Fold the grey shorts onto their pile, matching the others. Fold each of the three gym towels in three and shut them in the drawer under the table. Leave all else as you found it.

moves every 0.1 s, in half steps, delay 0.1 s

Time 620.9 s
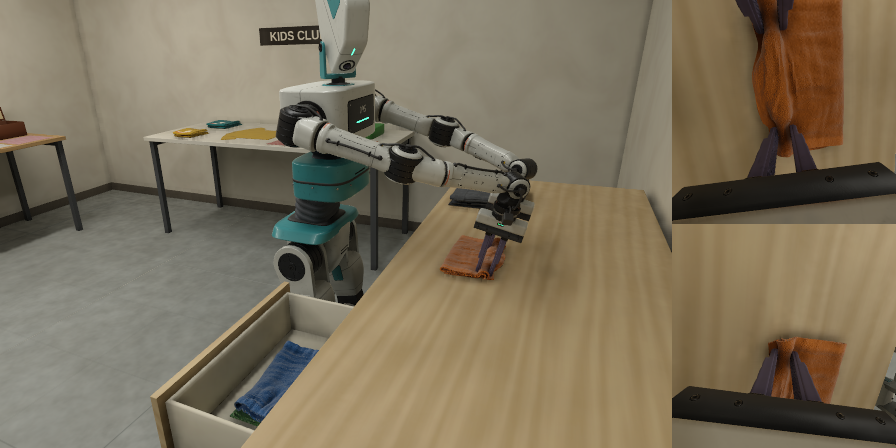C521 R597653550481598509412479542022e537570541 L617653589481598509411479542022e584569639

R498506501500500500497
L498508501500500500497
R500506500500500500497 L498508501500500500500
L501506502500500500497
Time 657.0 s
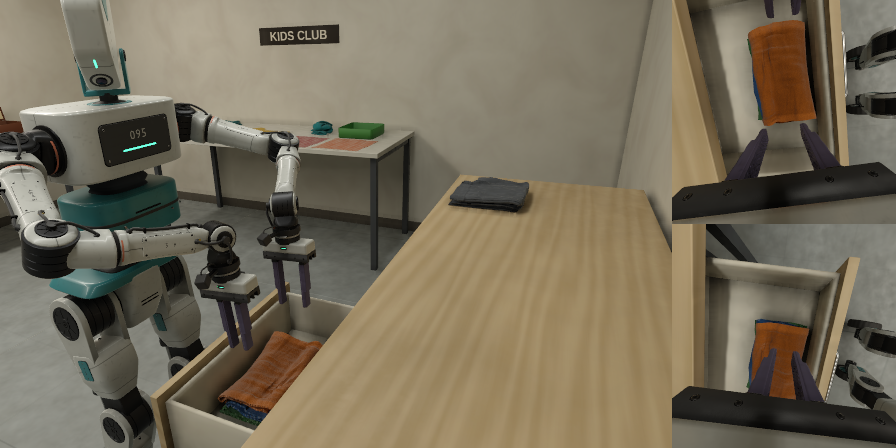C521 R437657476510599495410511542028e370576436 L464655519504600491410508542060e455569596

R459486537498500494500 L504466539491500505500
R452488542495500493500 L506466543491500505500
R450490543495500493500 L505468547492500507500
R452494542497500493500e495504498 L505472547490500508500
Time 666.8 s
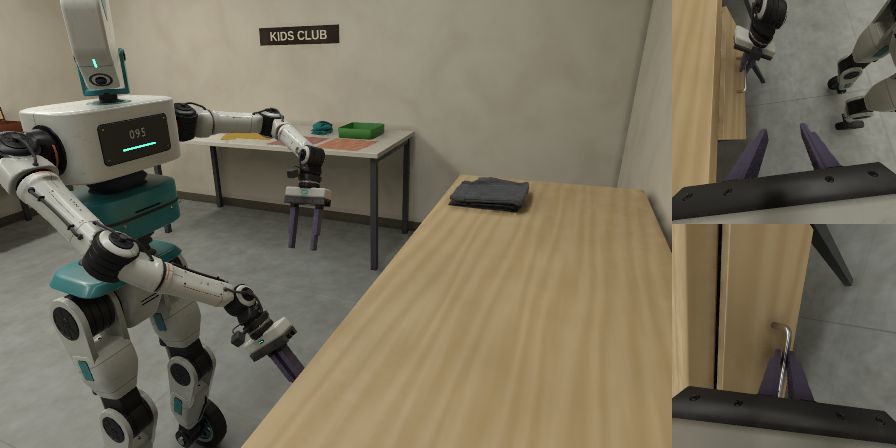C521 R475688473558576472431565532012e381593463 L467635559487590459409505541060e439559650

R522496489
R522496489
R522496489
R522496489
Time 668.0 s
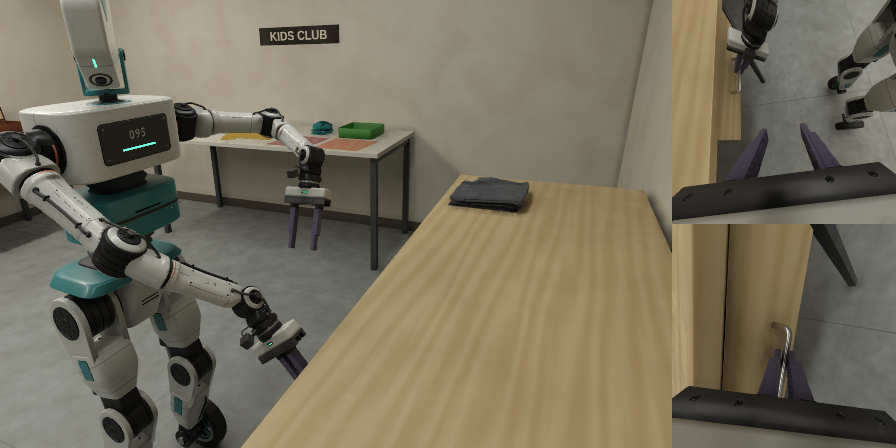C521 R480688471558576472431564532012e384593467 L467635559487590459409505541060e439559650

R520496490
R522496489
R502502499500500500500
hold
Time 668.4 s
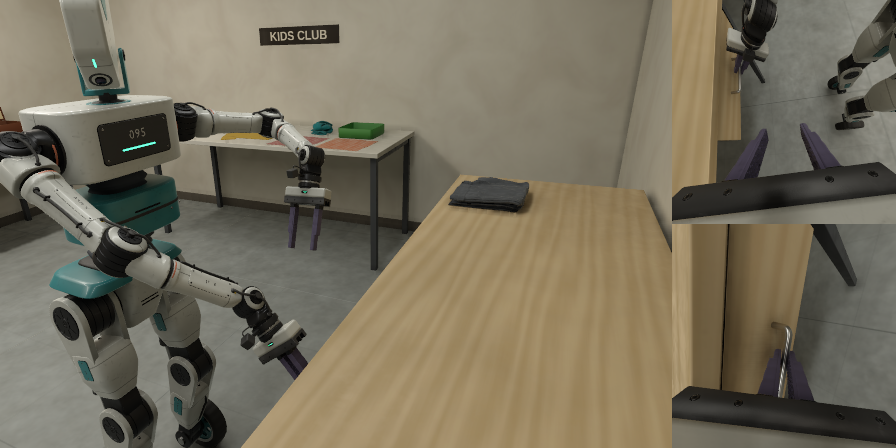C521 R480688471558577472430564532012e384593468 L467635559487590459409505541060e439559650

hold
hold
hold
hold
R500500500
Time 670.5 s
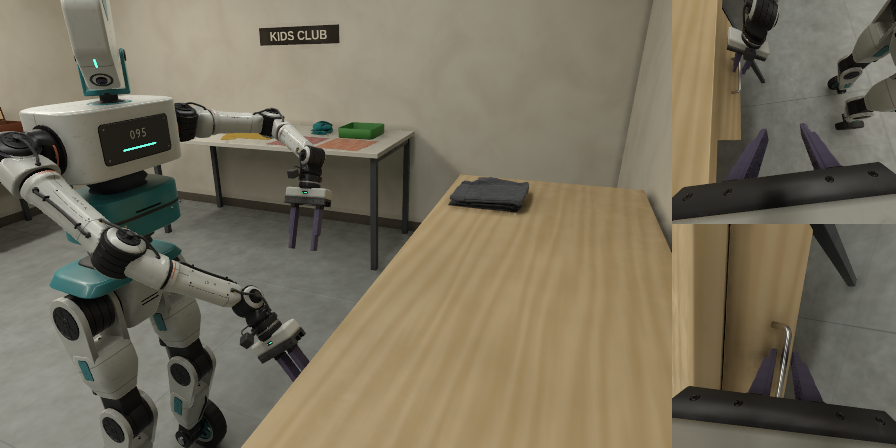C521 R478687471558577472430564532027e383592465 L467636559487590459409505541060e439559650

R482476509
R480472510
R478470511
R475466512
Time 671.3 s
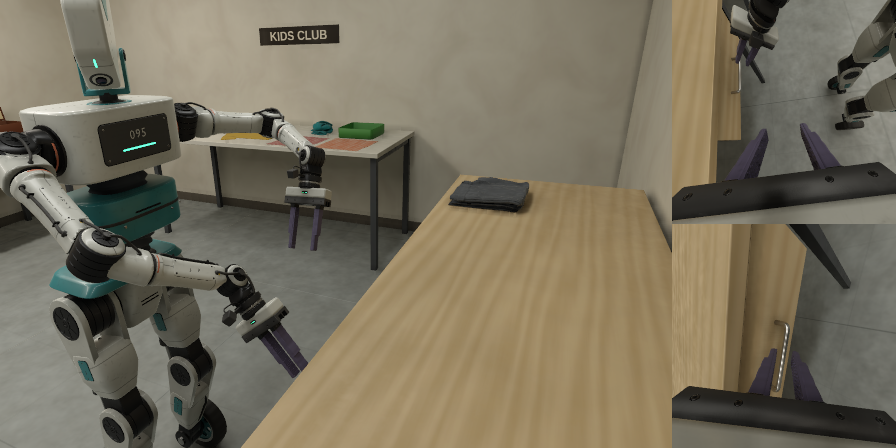C521 R470676475558577472431564532027e379588453 L467635559487590459409505541060e439559650

hold
R498498501500500500540 L500500500500500500520
R483490500501500504540 L497500499503500497500
R468482500503500507540 L494502500506500493500
R457476500505500509540e488476464 L492502501510500492500
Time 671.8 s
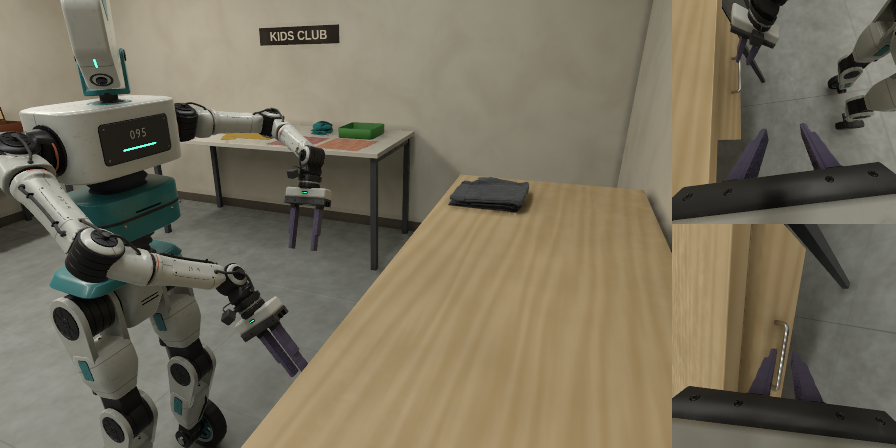C521 R468674475557578473429563533030e378586450 L467636559488591461409506541060e439559650

R451474500506500510539 L492502501512498491500
R448472499504500511500 L490504502512498491500
R447472497504500511500 L490504502513500490500
R445472496507500512500 L489502500513500490500
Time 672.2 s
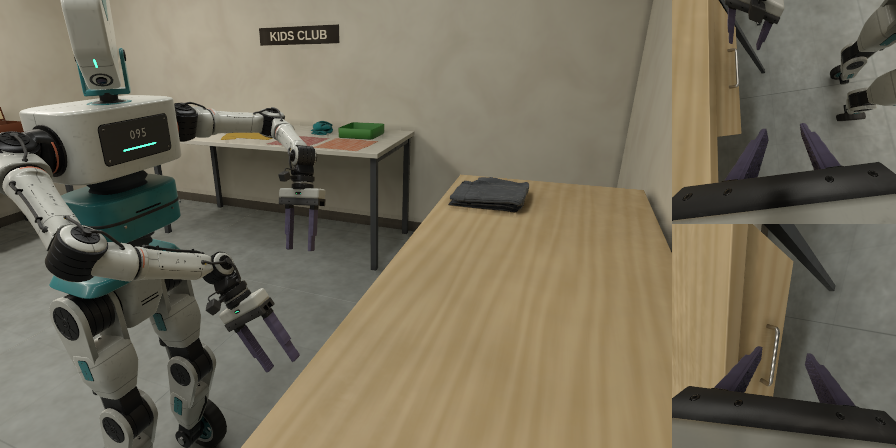C521 R459669475552582476426557535080e375582444 L465636559494594467409508540064e440559649

R442474495507500512500 L489502500515498488500
R442474495505502513500 L488504502515498488500
R442474495505502513500 L488504502515500488500
R444476494505500513500e475472469 L489504500513500489500
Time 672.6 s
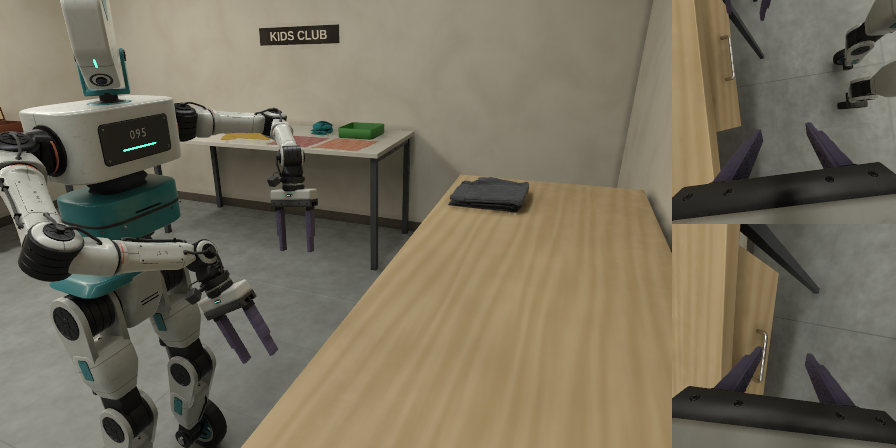C521 R446663474544587480421549537080e369577436 L463637560503597477409512541080e442559647

R445478491504500511500e476472471 L491502499513498490500
R447482491504500511500 L492502501512498491500
R451484491504500511500 L492502501512500491500
R456484491504500511500 L492502501510500492500
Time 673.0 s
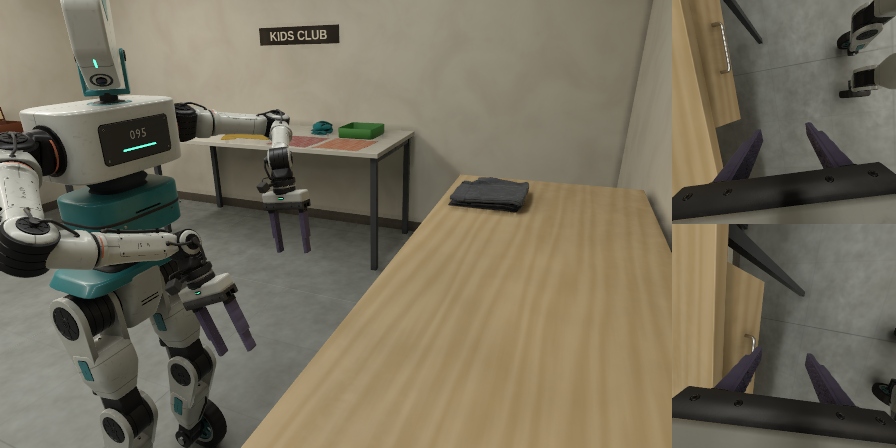C521 R434658473537591483417540539080e363572430 L461637560511599487410515541080e444560643

R462486491504500509500 L494502500508500493500
R477492496 L496502501505500496500
L498502501
hold
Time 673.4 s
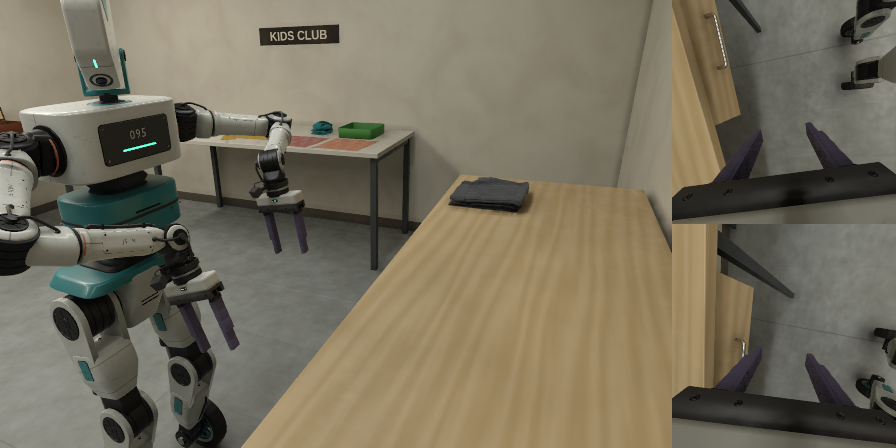C521 R426655471531594485415534540080e359569426 L460638560516598492411518542080e446561639

hold
hold
hold
hold
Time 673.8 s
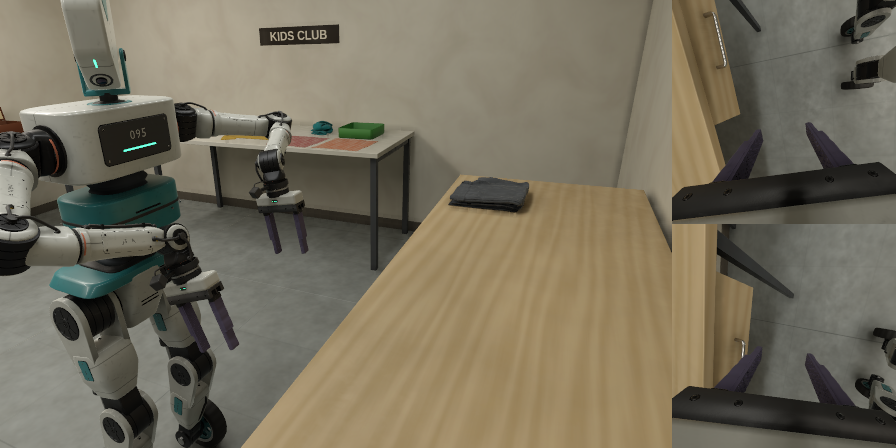C521 R426655471531594485415534540080e359569426 L460638560516598492411517542080e446561639

hold
hold
hold
hold
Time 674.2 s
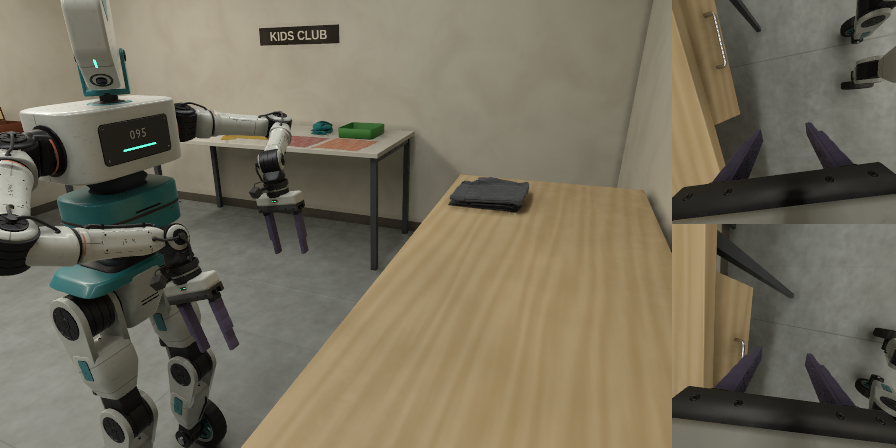C521 R426655471531594485415534540080e359569426 L460638560516598492411517542080e446561639

done
